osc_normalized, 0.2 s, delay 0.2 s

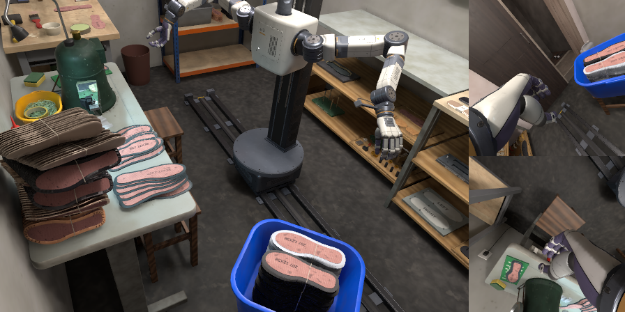R 460 -564 885, 92 -23 -31, -30 8 -95, 21, tips 15 29 125, 21 65 125, 4 65 125, -12 65 122, -28 67 109. L 264 753 867, 19 24 -95, -60 -74 -31, 40, tips 15 -19 125, 21 -74 125, 4 -74 125, -12 -74 122, -28 -77 109. Base. Camera 1392 1133 1706, -53 -55 -65, -75 66 6

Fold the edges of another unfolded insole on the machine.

[-0.001, 0.000, -0.002, 0.000, 0.000, 0.000, 0.56, 0.000, 0.000, 0.000, 0.000, 0.000, 0.000, 0.000, 0.000, 0.000, 0.000, 0.000, 0.000, 0.000, 0.000, 0.000, 0.000, 0.000, 0.000, 0.000, 0.000, 0.000, 0.17, 0.000, 0.000, 0.000, 0.000, 0.000, 0.000, 0.000, 0.000, 0.000, 0.000, 0.000, 0.000, 0.000, 0.000, 0.000, 0.019, 0.146, -0.156]
